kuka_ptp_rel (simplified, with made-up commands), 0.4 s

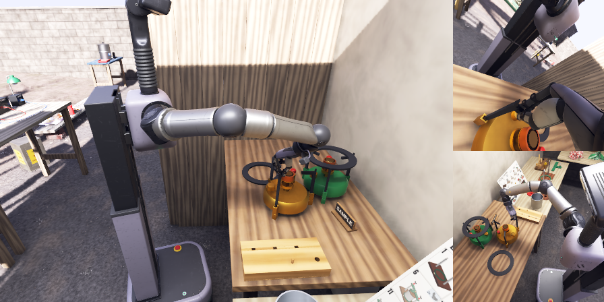R joints 119 50 38 68 151 93 54, 463 -291 201, -1 3 -100, -59 81 3, 1, tips 12 29 104, 21 42 106, 5 44 104, -9 36 47. Torso joints 810. Base. Camera 67 -952 697, 25 84 -48, 96 -28 -1

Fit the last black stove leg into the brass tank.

PTP_REL {A1 -0.06, A2 0.07, A3 -0.03, A4 0.03, A5 -0.04, A6 -0.07, A7 -0.09}
GRIP(0.0)
